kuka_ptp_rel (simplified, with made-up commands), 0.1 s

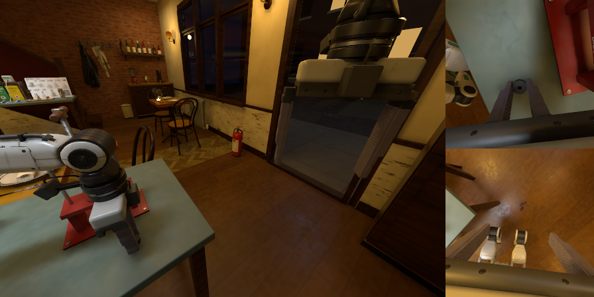R joints 140 16 -111 76 -43 98 -126, 434 -75 243, 0 0 -100, 0 -100 0, 128. L joints -28 107 35 135 105 -84 7, 308 308 17, 0 0 -100, 72 70 0, 29. Torso joints 196. Base. Head 17 27. Camera 158 27 394, 85 26 -46, 29 -96 0

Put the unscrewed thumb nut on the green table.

R: PTP_REL {A1 0.03, A2 -0.08, A3 0.03, A4 -0.15, A5 0.03, A6 0.11, A7 -0.03}
L: PTP_REL {A1 -1.50, A2 -0.58, A3 1.75, A4 -0.13, A5 -0.13, A6 -0.75, A7 -0.02}
L: GRIP(43.6)
